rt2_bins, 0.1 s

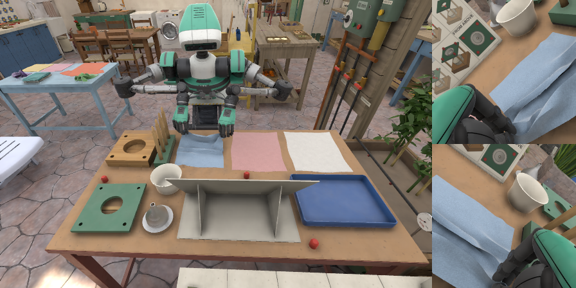R 466 -76 74, 2 2 -100, 99 -11 1, 0, tips 15 35 124, 20 48 125, 4 52 124, -13 46 122, -28 49 109. L 493 117 74, 0 -3 -100, -96 28 -1, 0, tips 14 -42 124, 22 -51 126, 5 -50 125, -13 -47 122, -27 -49 109. Base. Camera 1326 122 696, -77 -4 -63, -2 100 -3

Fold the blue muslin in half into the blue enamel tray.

0 129 129 131 128 128 128 255 128 128 128 128 128 128 128 128 128 128 128 128 128 128 128 129 128 132 128 128 128 254 128 128 128 128 128 128 128 128 128 128 128 128 128 128 128 128 128 128
